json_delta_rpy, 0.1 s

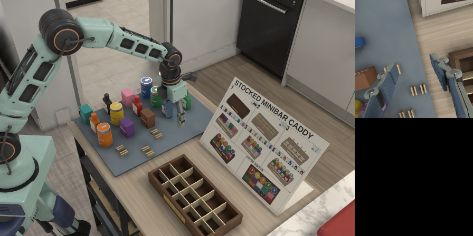R 513 304 1029, 8 6 -99, 62 -78 0, 61. Base. Camera 541 -671 1909, -1 74 -67, 100 4 2

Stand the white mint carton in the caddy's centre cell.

{"arm": {"position": {"x": -1.3, "y": 24.8, "z": 0.8}, "rotation": {"roll": 0.5, "pitch": -1.2, "yaw": -0.1}}}
